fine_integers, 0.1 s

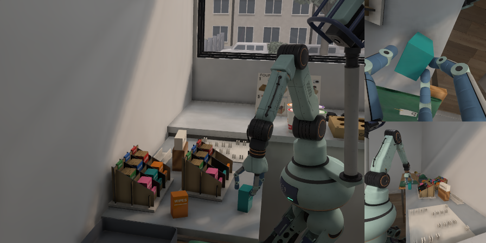R 354 210 84, 5 -5 -100, -71 70 -7, 41, tips 0 -58 147, 12 7 147, -12 7 147. Base. Camera 994 1371 750, -28 -92 -29, -96 29 1
35407,21004,8413,-12021,28739,-1070,4142,0,-5809,14679,1232,711,14686,-1197,688,14673,0,0,0

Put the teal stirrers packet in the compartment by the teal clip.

35398,21017,8427,-12016,28722,-1069,3957,0,-5272,14678,1210,703,14681,-1258,745,14694,-7,-19,-2
